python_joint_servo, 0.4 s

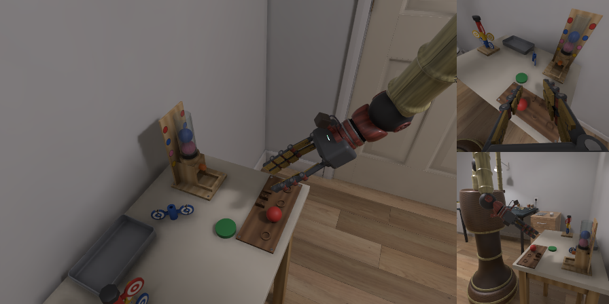R joints 18 20 82 52 87 49 23, 643 18 140, 47 64 -61, 85 -51 13, 48. Torso joints 373. Camera 287 390 667, 63 -42 -66, -60 -80 -7
arm.servo_j([0.320, 0.349, 1.433, 0.912, 1.523, 0.854, 0.405])
arm.gripper.move(0.048)
torso.move(0.373)

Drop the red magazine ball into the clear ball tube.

arm.servo_j([0.356, 0.430, 1.466, 0.876, 1.499, 0.861, 0.301])
